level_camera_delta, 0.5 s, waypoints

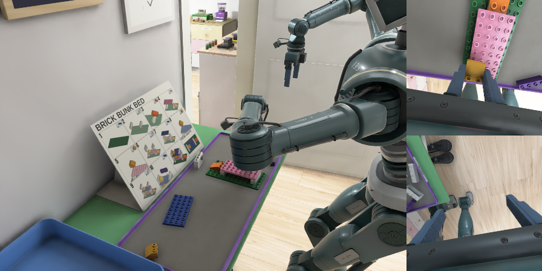R 363 445 1265, 0 100 0, 50 0 86, 110. L 144 592 864, -1 100 0, 49 1 87, 30. Base. Camera 675, 0 49 87, 100 1 0

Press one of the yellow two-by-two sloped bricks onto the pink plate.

R500500500 L510514518500496500490 B500500500
